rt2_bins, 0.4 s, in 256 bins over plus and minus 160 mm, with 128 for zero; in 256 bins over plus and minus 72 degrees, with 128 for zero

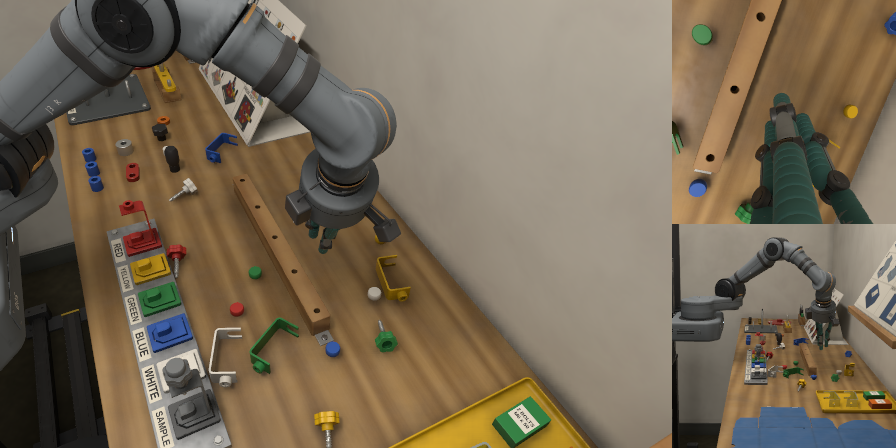R 580 -29 108, 8 37 -93, 37 85 37, 20. Base. Camera 318 -529 672, 36 63 -69, 89 -46 4

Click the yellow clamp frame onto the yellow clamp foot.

0 182 87 106 134 142 95 216 128 128 128
